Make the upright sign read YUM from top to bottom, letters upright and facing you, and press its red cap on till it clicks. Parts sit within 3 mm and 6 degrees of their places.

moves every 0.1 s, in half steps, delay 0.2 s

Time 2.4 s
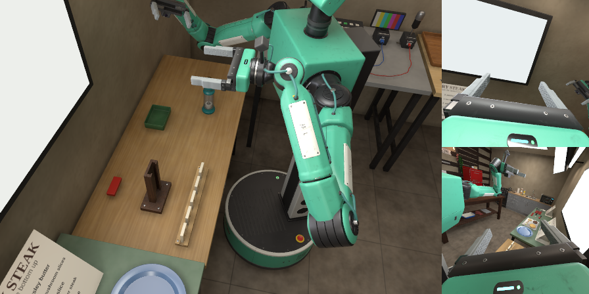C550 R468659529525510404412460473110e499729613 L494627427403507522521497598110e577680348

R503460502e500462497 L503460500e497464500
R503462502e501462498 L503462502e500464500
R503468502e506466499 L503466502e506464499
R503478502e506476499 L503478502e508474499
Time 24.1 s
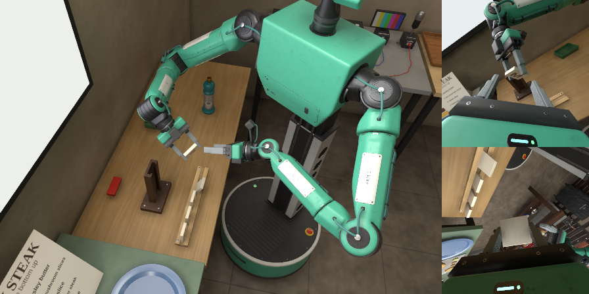C550 R488744449568566469569454555057e464725557 L502734446409531527541562567072e606715357

R504496501519510479500 L497510510493496510500e495524516
R504496501515508484500 L498506509494496505500e495518514
R504496501510504490500 L500502507496498502500
R503496500505502494500 L500500503498498503500
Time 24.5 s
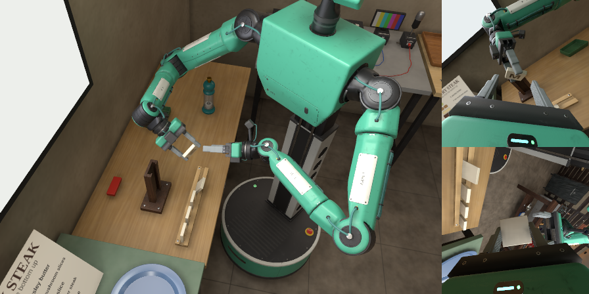C550 R488743449577558473564436542057e464725554 L501736449406527523535568564072e605720360

hold
hold
hold
hold
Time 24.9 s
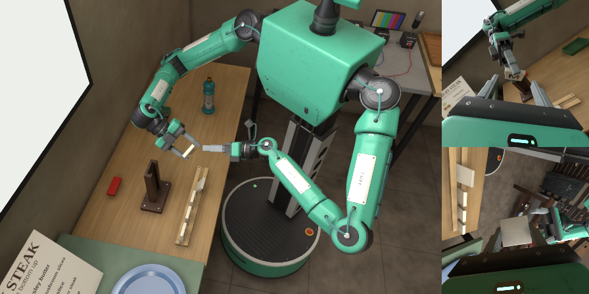C550 R488743449578557474562433540057e464726554 L500736449406526522534569564072e605721361

hold
hold
hold
R506498499 L503498500
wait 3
L493500502
L481502505
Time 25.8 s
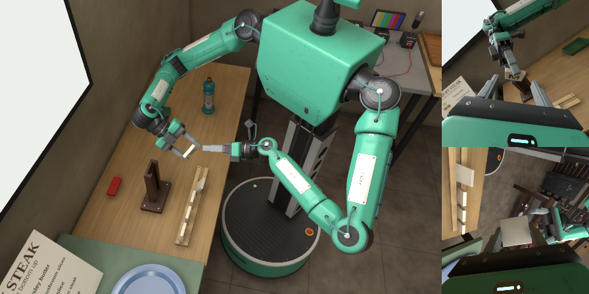C550 R489743449578557474562433540057e465726554 L500736449406526522534569564072e605721361

L468506509501500498500
L463508512
L467506510
L474504508
